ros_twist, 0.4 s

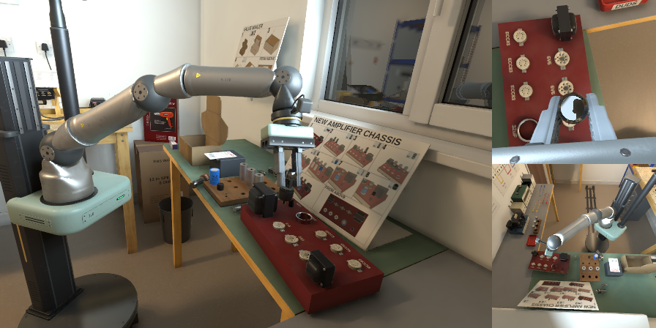R 768 -86 184, 19 -40 -90, -82 -57 8, 27. Base. Camera 818 -646 411, -24 91 -33, 96 28 6

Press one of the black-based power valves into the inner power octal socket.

twist: {linear: {x: 0.048, y: -0.043, z: -0.143}, angular: {x: -0.07, y: -0.23, z: -0.49}}
gripper: {position: 0.000}
cmd_vel: {linear: {x: 0.000, y: 0.000}, angular: {z: 0.000}}
